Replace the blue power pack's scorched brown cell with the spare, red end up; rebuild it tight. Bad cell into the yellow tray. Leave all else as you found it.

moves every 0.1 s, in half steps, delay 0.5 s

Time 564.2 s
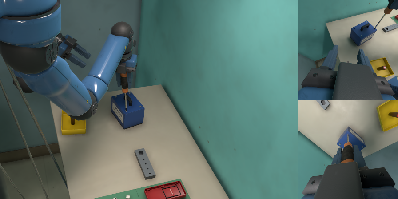C539 R495713531508600503402508518030e464679458 L453719577582556489480510402055e412693503

R500492500492406498500
R498498499491386495500
R498498499491382495500
R499498498490382497500
R501498498490382497500
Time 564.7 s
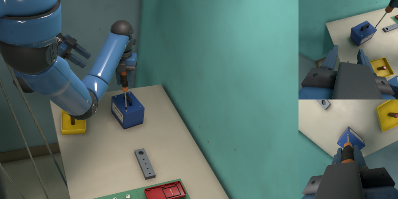C539 R495711531508600503401507511030e464679458 L453719577582556489480510402055e412693503

R501500498490382497500
R500500500488382497500
R500500500489382495500
R500498500491382495500
R501498498490382497500
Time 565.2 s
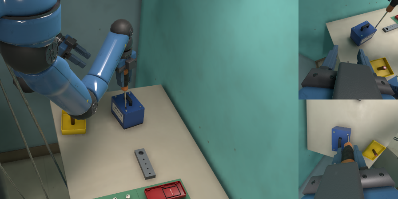C539 R495710531508600503443507418030e464679458 L453719577582556489480510402055e412693503

R501500498490382497500
R502500501490382497500
R502498501490382497500
R500498500490384497500
R500498500491384495500
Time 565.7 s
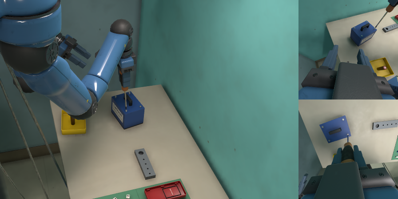C539 R495710531509600503549498413030e464679458 L453719577582556489480510402055e412693503

R500500500491382495500
R500500500491382495500
R500502500488382497500
R500502500488382497500
R499504502490382497500
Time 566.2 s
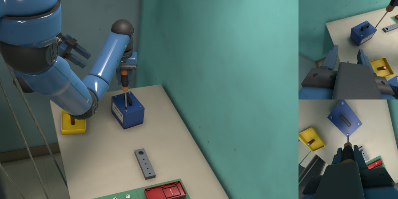C539 R495710531508600503600492506030e464678458 L453719577582556489480510402055e412693503

R499504502492390498500
R500508500495432497500
R500512500501484498500
R498508499504544501500
R501504498508594502500
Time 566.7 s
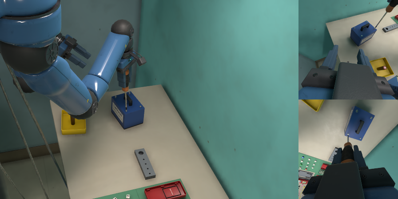C539 R495711531508600503538495592030e464678458 L453719577582556489480510402055e412693503

R501502498510614503500
R501502498509618505500
R501502498509618505500
R501502498509618505500
R499502498509618505500
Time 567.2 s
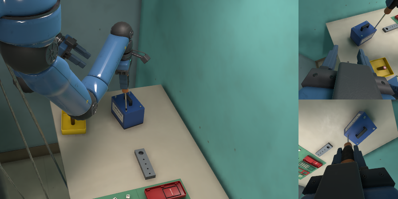C539 R495713531509600503522495597030e464679458 L453719576582556489481510402055e412693503

R499502498510618503500
R499502498509618505500
R499502498509618505500
R498502499509618505500
R498502499509618505500
